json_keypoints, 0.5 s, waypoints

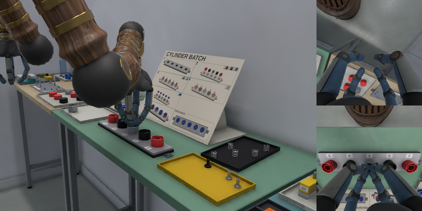R 521 -4 59, 0 0 -100, 71 71 0, 4, tips 0 -12 179, 11 0 179, 0 12 179, -12 0 179. L 286 660 123, 0 0 -100, -96 26 0, 47, tips 0 33 179, 33 0 179, 0 -34 179, -34 0 179. Base. Camera 11 -828 371, 58 77 -26, 80 -60 1
{"right": {"points": [520.5, -4.4, 178.8, 512.3, -12.6, 58.8, 529.5, 4.5, 58.9], "thumb": [0.0, -11.9, 178.6], "index": [11.4, 0.5, 179.3], "middle": [-0.4, 11.9, 179.3], "ring": [-12.4, -0.5, 178.9]}, "left": {"points": [285.7, 660.3, 243.3, 253.1, 668.6, 123.3, 318.0, 650.8, 123.2], "thumb": [0.0, 33.3, 178.5], "index": [33.2, -0.1, 178.7], "middle": [0.2, -33.6, 179.0], "ring": [-33.6, 0.5, 178.9]}, "base": [0.0, 0.0, 0.000]}

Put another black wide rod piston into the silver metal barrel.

{"right": {"points": [520.5, -4.6, 178.8, 506.8, -18.3, 58.7, 534.9, 9.7, 58.8], "thumb": [0.0, -19.5, 178.4], "index": [20.5, 0.5, 178.8], "middle": [-0.3, 20.0, 178.7], "ring": [-19.5, -0.5, 178.4]}, "left": {"points": [285.8, 660.1, 243.2, 253.1, 668.7, 123.3, 318.1, 650.9, 123.2], "thumb": [0.0, 32.8, 178.5], "index": [32.9, -0.1, 178.6], "middle": [0.2, -33.1, 178.9], "ring": [-33.7, 0.4, 178.9]}, "base": [0.0, -0.1, 0.000]}
